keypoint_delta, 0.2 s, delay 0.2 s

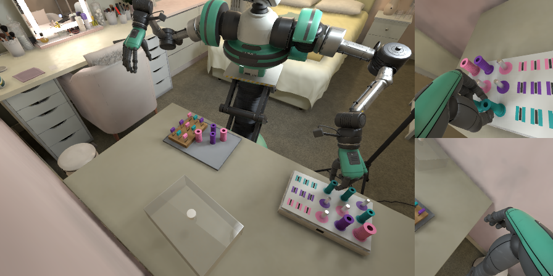R -291 413 838, 0 100 0, -42 0 -91, 96, tips 15 -12 123, 21 106 124, 4 106 125, -13 107 122, -28 104 102. L 430 618 365, 0 100 0, -8 0 100, 9, tips 15 -31 124, 15 -64 125, 7 -45 63, -10 -43 56, -22 -42 51. Base. Camera 719, -1 73 69, 100 2 0

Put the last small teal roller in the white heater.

R500500500 L486472511500500508499500492t500507500i500494500m500500502r500501501l500501501 B500500500
